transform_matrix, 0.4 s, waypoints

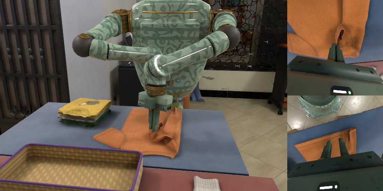R 286 -19 53, 0 20 -98, 1 98 20, 24. L 550 -30 50, 11 -5 -99, 42 91 0, 3. Base. Camera 1334 49 437, -94 -13 -32, -14 99 0
right matrix: -1.000 0.013 0.003 0.286 0.013 0.980 0.199 -0.019 0.000 0.199 -0.980 0.053; gripper: 0.024
left matrix: -0.903 0.416 0.109 0.550 0.413 0.909 -0.049 -0.030 -0.119 0.001 -0.993 0.050; gripper: 0.003
base: 0.000 0.000 0.000

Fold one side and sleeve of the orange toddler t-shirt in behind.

right matrix: -1.000 0.013 0.003 0.286 0.013 0.980 0.198 -0.019 0.000 0.198 -0.980 0.053
left matrix: -0.960 0.270 0.076 0.544 0.269 0.963 -0.018 0.010 -0.078 0.003 -0.997 0.100; gripper: 0.002
